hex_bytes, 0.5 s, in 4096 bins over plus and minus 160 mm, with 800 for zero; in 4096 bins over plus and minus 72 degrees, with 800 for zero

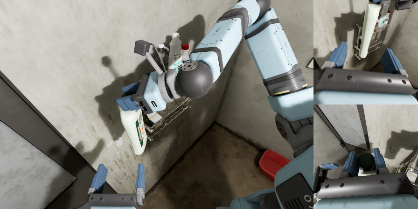R -95 236 275, -93 34 13, 14 0 99, 37. L -110 340 129, 2 0 100, 100 0 -2, 82. Camera 1867, -5 69 72, 100 8 0

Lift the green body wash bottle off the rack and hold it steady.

78164989A8958037D8FFF7FA7FEBA780080080020B
